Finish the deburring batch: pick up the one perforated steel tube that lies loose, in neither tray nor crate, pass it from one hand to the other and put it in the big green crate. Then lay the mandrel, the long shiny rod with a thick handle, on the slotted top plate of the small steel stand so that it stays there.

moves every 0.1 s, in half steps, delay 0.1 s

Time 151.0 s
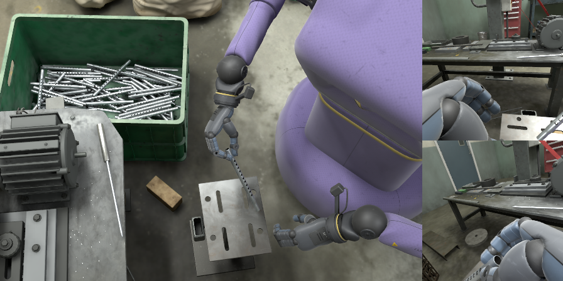C565 R516809385544560433414508450002t517532605i526549606m507549606e551777492 L551810339466582546581500559036t516485605i526434607m507434607e656775310

R445496589509512494500 L535458493
R445496589509512494500 L536458494
R445496586509512494500 L538458495
R444496588509512494500 L538458498
R445494589508512496500 L538460498
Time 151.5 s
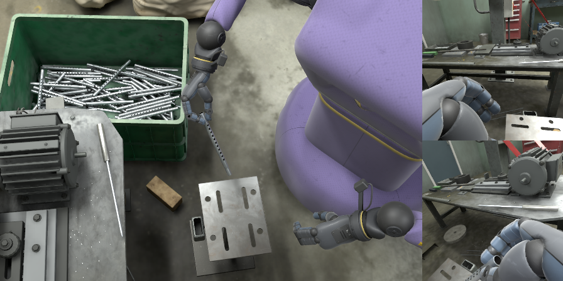C565 R500809410540563434409517461002t517532605i526549606m507549606e543757508 L561798338467582546581500559036t516485605i526434607m507434607e665770306

R445496589508512496500e478434526 L536464499
R445496589509512494500t501517493m500494498e493454517 L530470500
R445496589509512494500 L520480500
R445496589507512493500 L510488500
R445496589507514493500 L503496500
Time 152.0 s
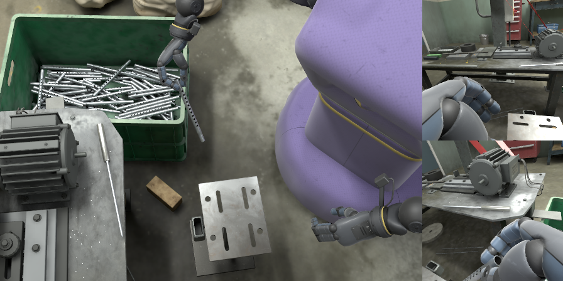C565 R484808435536567435407524474002t516532605i526549606m507549606e539741515 L568791337467582546581500559036t516485605i526434607m507434607e672764303

R445496589509514494500
R445504589510514493500
R444514588510514493500
R448528581512516494500
R453546575513518492500e463504490
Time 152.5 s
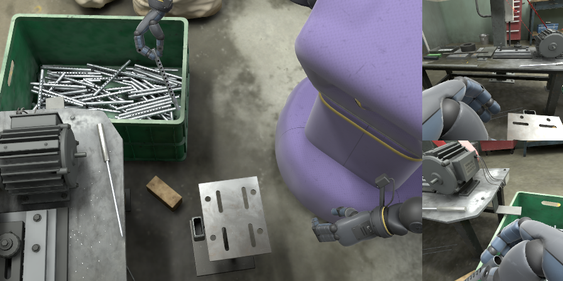C565 R470810456532570436406532487002t516532605i526549606m507549606e540742515 L568791337467582546581500559036t516485605i526434607m507434607e673764303

R461566561514520491500
R471582543516520492500
R484594525516518492500
R495598511513518492500
R502600501512518494500
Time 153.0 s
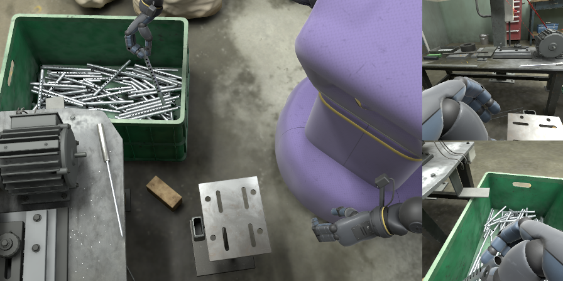C565 R460833471528576442409540510002t516532605i526549606m507549606e530747510 L568791337467582546581500559036t516485605i526434607m507434607e673764303

R505600494512516494500
R508600489510514493500
R508602489509514494500
R507602490511514495500
R507602490512516494500
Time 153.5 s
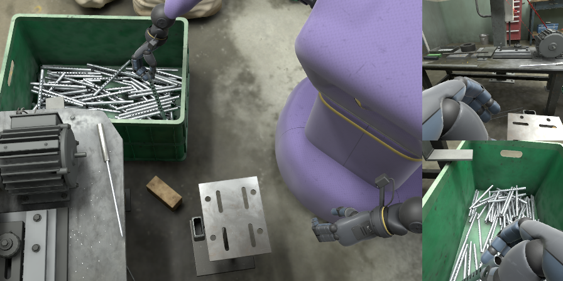C565 R462862469524580446414544527002t516532605i526549606m507549606e524763497 L568791337467582546581500559036t516485605i526434607m507434607e673764303

R507588490509514494500
R506568492508510496500
R506546495507506497500e477530436
R505526496504504498500e481518454
R503512500e488510469
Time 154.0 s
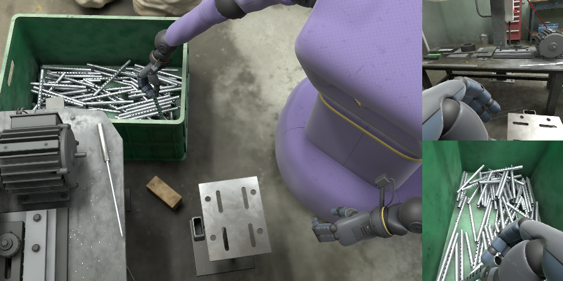C565 R463882467523583450419545538002t516532605i526549606m507549606e520778475 L568791337467582546581500559036t516485605i526434607m507434607e673764303

R503502500e492504484
R502498501e496502495
hold
hold
Rt501509497i500494497m500497499
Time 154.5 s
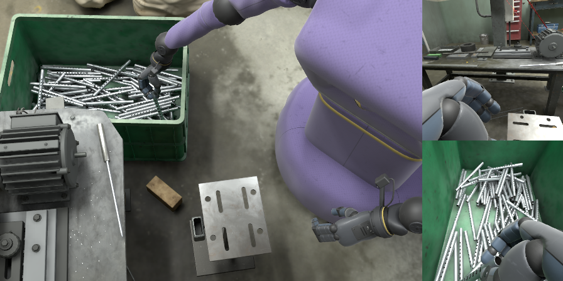C565 R463884466523583450420545539002t516532605i526549606m507549606e518779472 L568791337467582546581500559036t516485605i526434607m507434607e673764303

Rt500501500i500501500m500501500
Rt500498500i500502500m500502500
Rt500496500i500504500m500504500
Rt500492500i500507500m500508500
Rt500491500i500508500m500508500
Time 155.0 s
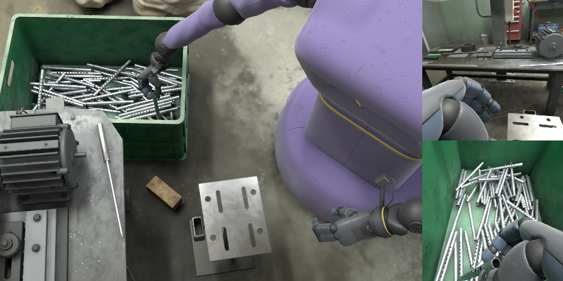C565 R463884466523583450420545539009t516528605i526553606m507553606e518779472 L568791337467582546581500559036t516485605i526434607m507434607e672764303

Rt500494500
Ri500502500m500502500
R500490503t500493500i500507500m500507500
R504476505
R506460509502500501500
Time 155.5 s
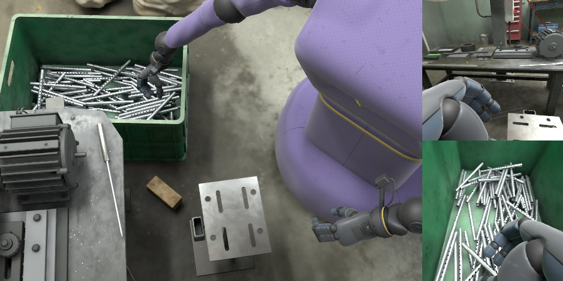C565 R463883467523583450420545539028t516519605i526563606m507563606e519779473 L568791337467582546581500559036t516485605i526434607m507434607e672764303

R513448507503498502500
R516442505502496504500
R519438501500494503500e512446565
R520430500504492505500e524450562
R521420498506490509500e535450560
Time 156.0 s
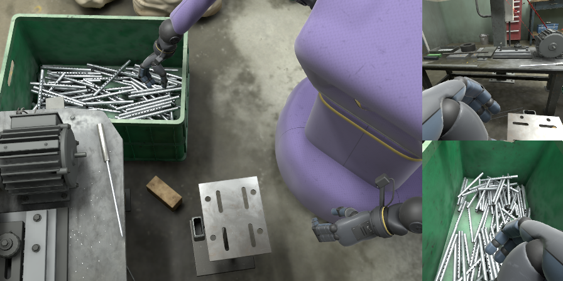C565 R467868469522585453417542537035t516515605i526566606m507566606e523766494 L568791337467582546581500559036t516485605i526434607m507434607e673764303

R525410493506486512500e546452556
R529402491508482516500
R529400484511478518500
R527400473513478519500
R522406456513478519500
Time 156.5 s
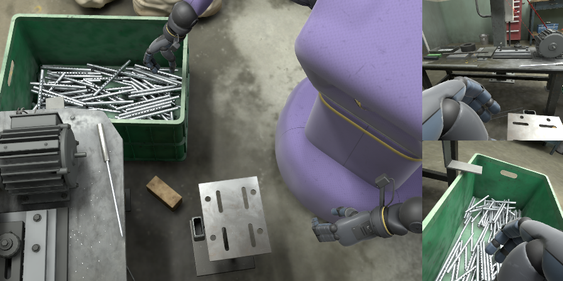C565 R473846467518591463408529527035t516515605i526566606m507566606e537753509 L568791337467582546581500559036t516485605i526434607m507434607e672764303

R515414439514478518500
R508426424513478517500e504502501
R502438415511480515500e486514492
R497448409509482514500e468528479
R493456404509484514500e454536471
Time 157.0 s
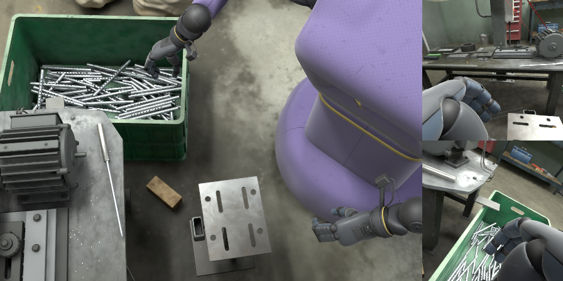C565 R476823448507597478401509508035t516515605i526566606m507566606e542751511 L568791337467582546581500559036t516485605i526434607m507434607e672764303

R490464401508484513500
R487468402508486513500
R482468403509486511500
R476472404509484511500
R467476406508484513500
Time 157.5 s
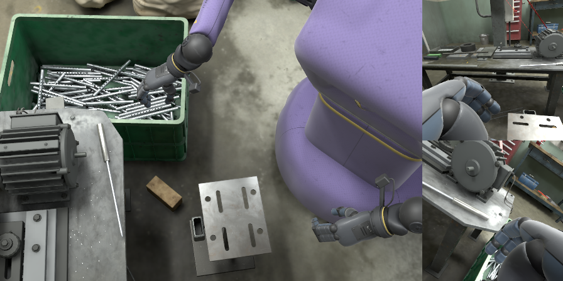C565 R471815420497599487400496494035t516515605i526566606m507566606e528762500 L568791337467582546581500559036t516485605i526434607m507434607e672765303

R456478411508486513500
R446482418509486511500e435520426
R432488431509484511500
R426494449506486512500
R433498466504490508500
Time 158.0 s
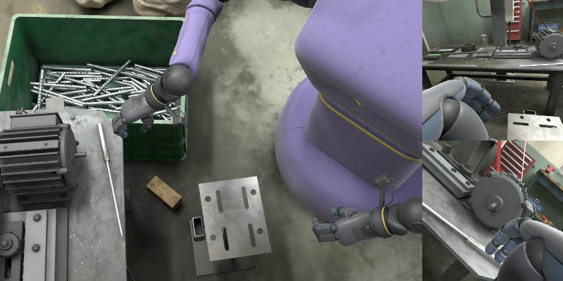C565 R456811398487599495403486479035t516515605i526566606m507566606e510768480 L568791337467582546581500559036t516485605i526434607m507434607e672764303

R455500484502494504500
R481498496500498503500
hold
hold
hold
hold
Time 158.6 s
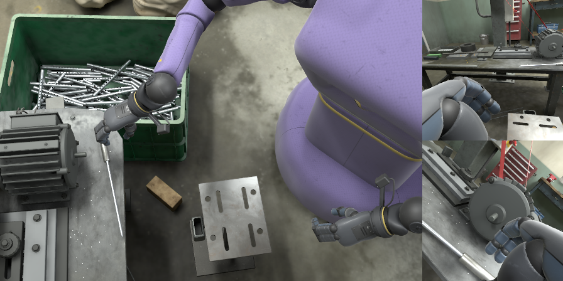C565 R448812395483599496405483475035t516515605i526566606m507566606e506769474 L568791337467582546581500559036t516485605i526434607m507434607e673764303

hold
R503496500
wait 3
R494506498500498500500
R486516492
R481522489
R477524488
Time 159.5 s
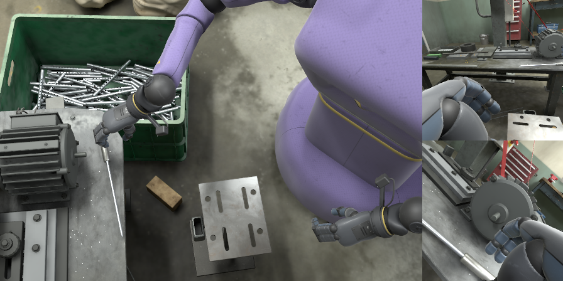C565 R447813394484599496405483474035t516515605i526566606m507566606e506770473 L568791337467582546581500559036t516485605i526434607m507434607e672764303

R478526489499498502500
R483528493
R489524495
R497518498
R500508500
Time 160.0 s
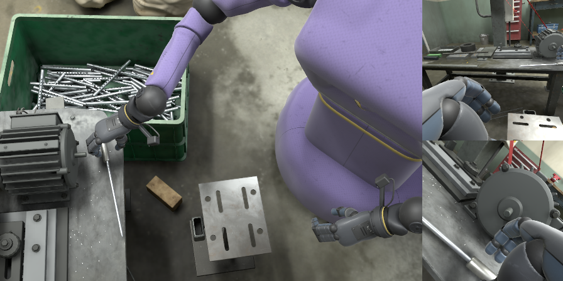C565 R441822391483598495405483473035t516515605i526566606m507566606e506773467 L568791337467582546581500559036t516485605i526434607m507434607e672764303

hold
hold
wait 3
R499496502
hold
hold
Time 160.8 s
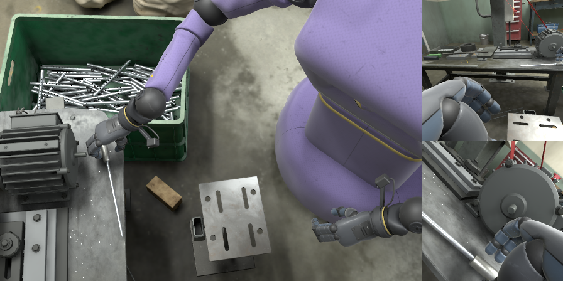C565 R441823391483598495405482473035t516515605i526566606m507566606e506773467 L568791337467582546581500559036t516485605i526434607m507434607e673764303

hold
R500498500
R502502501
R503508500
R502510501
R502508501
R502508501
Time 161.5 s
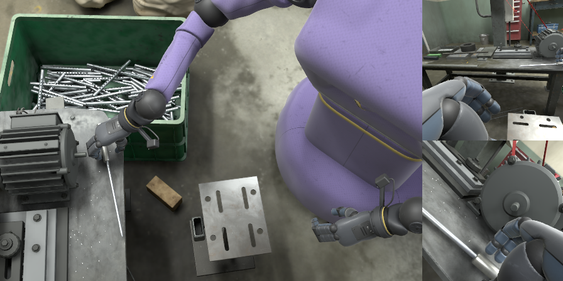C565 R441825391483598495405482473035t516515605i526566606m507566606e507774466 L568791337467582546581500559036t516485605i526434607m507434607e673764303

R502496501t501499500
hold
hold
hold
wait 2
R500498500503500490500t500505500i500495500m500495500
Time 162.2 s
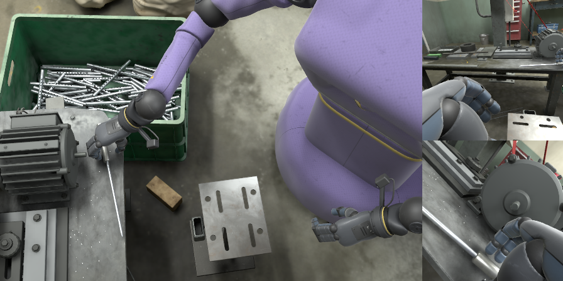C565 R441825391483598495405482473036t517515605i526566606m507566606e507774466 L568791337467582546581500559036t516485605i526434607m507434607e672764303

R498500499505500479500
R498502499506500478500t500500501i500501500m500501500
R500502500504500481500t500505500i500497500m500499500
R500500500503500490500t501513497i500491498m500496499
Rt502523493i500484495m500491498
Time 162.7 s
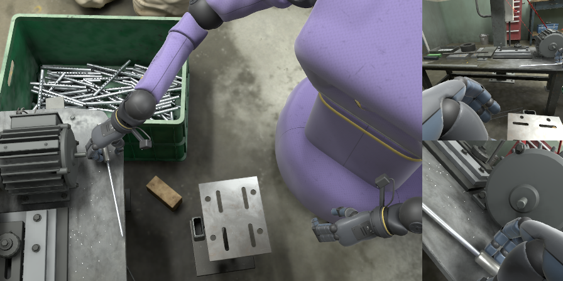C565 R441826391498600499404498473030t517518606i526564606m507564606e503772463 L568791337467582546581500559036t516485605i526434607m507434607e672764303

Rt502523492i500483494m500492498
Rt502518493i500484494m500492498
hold
Rt502518493i500484494m500492498
Rt502519493i500484494m500492498
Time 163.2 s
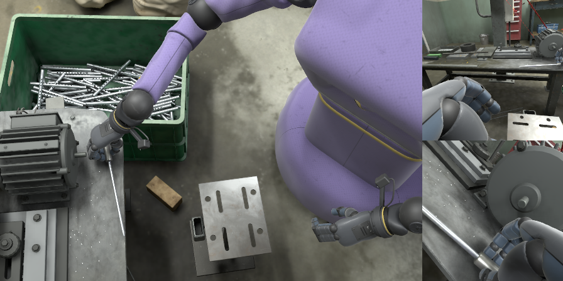C565 R441826391500600500404500473012t518529603i526557605m507557605e503772462 L568791337467582546581500559036t516485605i526434607m507434607e673764303

hold
hold
R502492501499500502500
R503484502497500508500
R503470502495500516500
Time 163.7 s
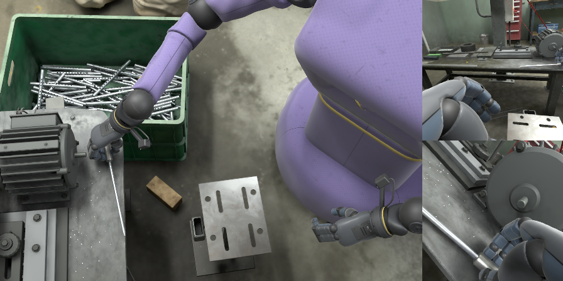C565 R441826391499600499404499473012t518529604i526556606m507556606e503772463 L568791337467582546581500559036t516485605i526434607m507434607e673764303

R506460502496500519500t502522491i500482492m500490497
R520462502496500512500
R539470504
R565478495501500498500
R585484482502500497500
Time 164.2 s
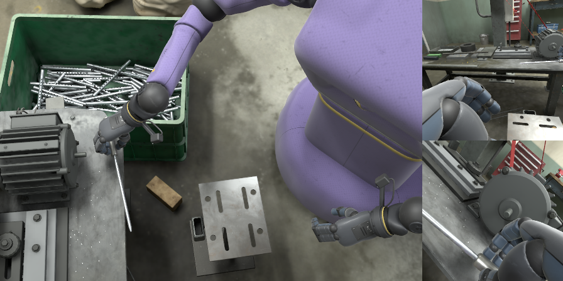C565 R447818391489599496404488473011t517529604i526555606m507555606e506772469 L568791337467582546581500559036t516485605i526434607m507434607e673764303

R593490474501500496500e520520492
R591496470500500493500e521522485
R591498467500500493500e525528476
R590500464502500494500e527532470
R590504464502500494500e529532467
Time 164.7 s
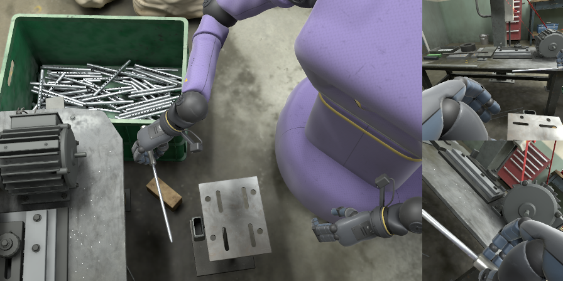C565 R469817385493600497404493473011t517528604i526555606m507555606e512777467 L568791337467582546581500559036t516485605i526434607m507434607e673764303

R589506466500500493500
R588512467500500493500
R585522468502500494500
R582532468501500496500
R579542473e541524471
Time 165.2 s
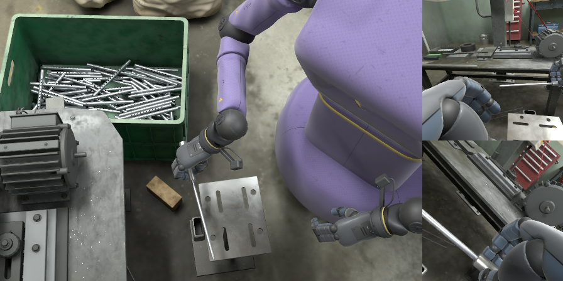C565 R496822375499600499404499473011t517528604i526555606m507555606e522786459 L568791337467582546581500559036t516485605i526434607m507434607e672764303

R574554477501500498500e539520477
R567560479e542516476
R563566481e542514479
R559572484498500499500e540514479
R549578486e536512477
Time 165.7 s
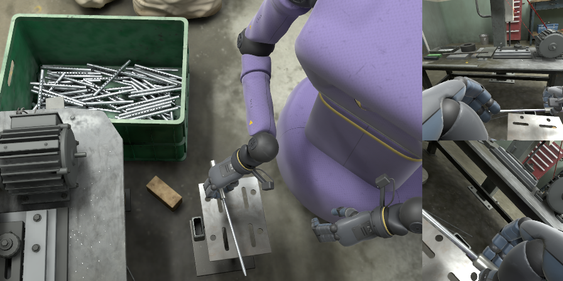C565 R514837369500600499404500473011t517528604i526555606m507555606e534791453 L568791337467582546581500559036t516485605i526434607m507434607e673764303

R538578488e530508475
R524562495e518506479
R508540499
R500516500
R500500500
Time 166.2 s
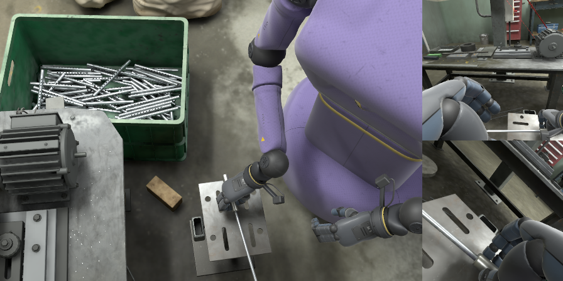C565 R523857367501600499404500473011t517528604i526555606m507555606e541793448 L568791337467582546581500559036t516485605i526434607m507434607e672764303

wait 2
R499498502
R499504502
R500506500
R502506501
R502506501
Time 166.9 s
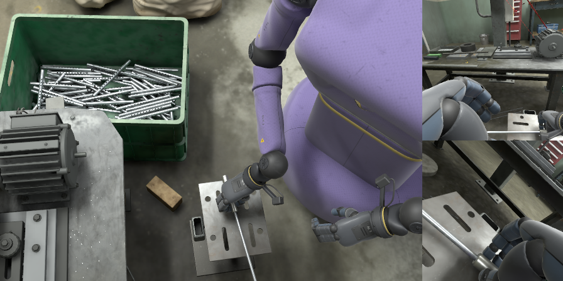C565 R523858367501600499404500473011t517528604i526555606m507555606e542794448 L568791337467582546581500559036t516485605i526434607m507434607e673764303

R500508500
R500496500
hold
hold
hold
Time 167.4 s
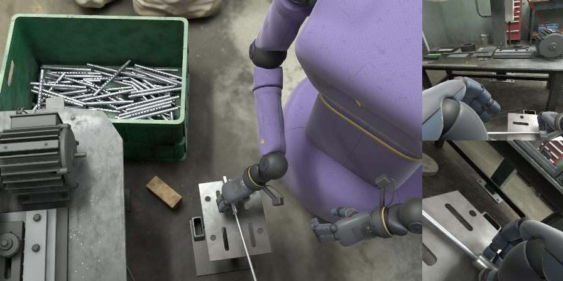C565 R523859366501600499404500473011t517528604i526555606m507555606e542794447 L568791337467582546581500559036t516485605i526434607m507434607e672764303

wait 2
Rt502520492i500486494m500493497
Rt501509497i500494498m500497499
Rt500499500i500501500m500501500
Rt500497500i500503500m500503500
Rt500496500i500504500m500504500
Rt500493500i500506500m500506500
Rt500493501i500504500m500504500
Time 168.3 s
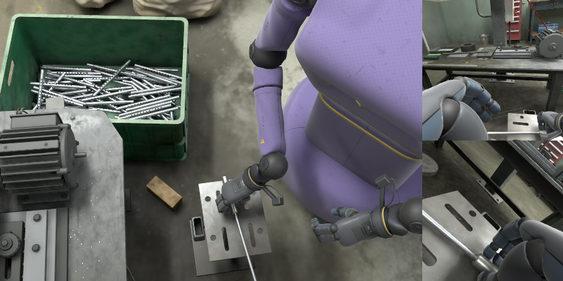C565 R523859366501600499404500473018t517525605i526558606m507558606e542794447 L568791337467582546581500559036t516485605i526434607m507434607e672764303

Ri500502500m500502500
Rt500495500i500503500m500503500
R502478501t500486500i500513500m500513500
R502450501i500513500m500513500
R505424504
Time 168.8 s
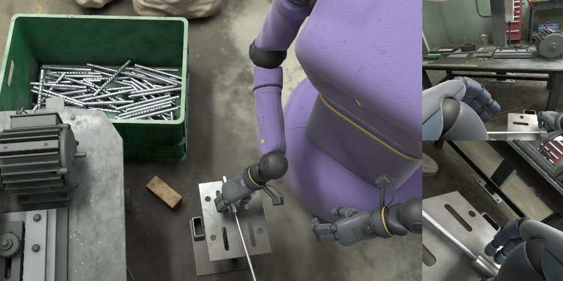C565 R523857366501600499404500473036t517515605i526566606m507566606e542794448 L568791337467582546581500559036t516485605i526434607m507434607e672764303

R513408507e495498514
R523402512e498498513
R534406517e507500510
R536420519e513500507
R531438515e512502501
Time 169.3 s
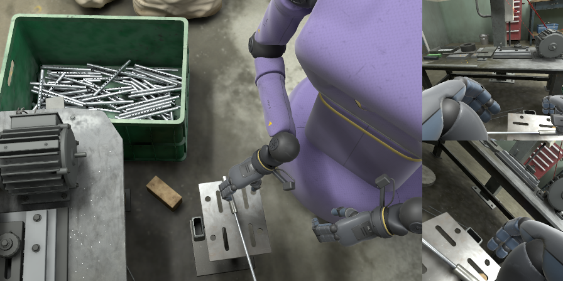C565 R527834369501600499404500473054t517505605i526575606m507575606e542793453 L568791337467582546581500559036t516485605i526434607m507434607e673764303

R519462509
hold
hold
hold
hold
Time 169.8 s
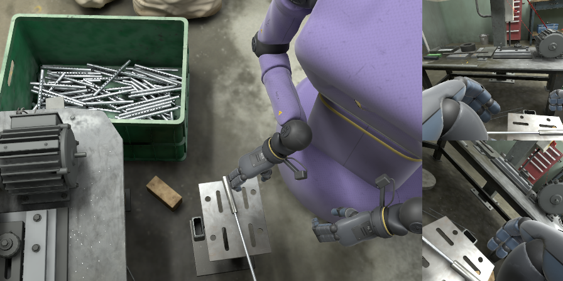C565 R532825371501600499404500473055t517505605i526575606m507575606e544793453 L568791337467582546581500559036t516485605i526434607m507434607e672765303

hold
hold
R500500500
hold
hold
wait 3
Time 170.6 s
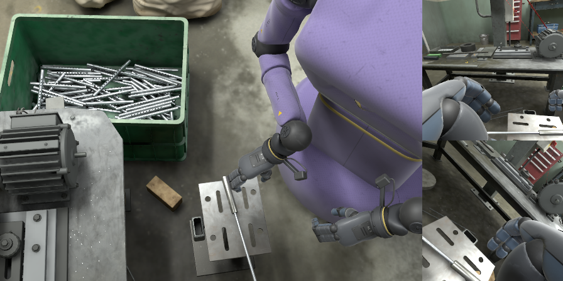C565 R532826371501600499404500473055t517505605i526575606m507575606e544793453 L568791337467582546581500559036t516485605i526434607m507434607e672765303

hold
hold
hold
hold
hold
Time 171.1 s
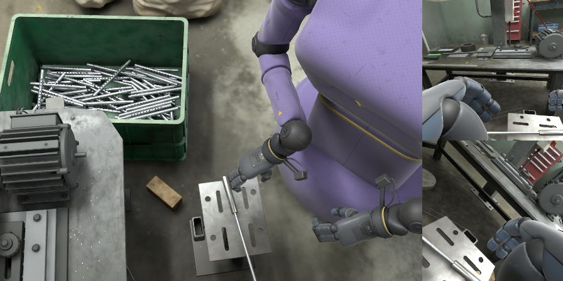C565 R532826371501600499404500473055t517505605i526575606m507575606e544793453 L568791337467582546581500559036t516485605i526434607m507434607e672765303

done
